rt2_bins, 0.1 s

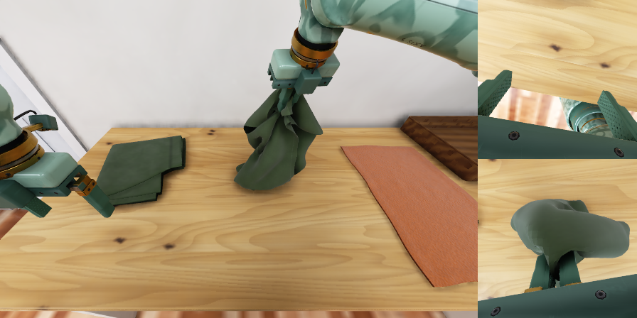R 593 -108 1056, 37 8 -92, 17 -99 -1, 7. L 378 301 958, 0 0 -100, 0 -100 0, 110. Base. Head 0 43. Camera 213 0 1238, 73 0 -68, 0 -100 0

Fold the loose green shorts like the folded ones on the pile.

0 134 131 142 129 120 128 244 128 128 128 128 128 128 0 128 128 128 128 128
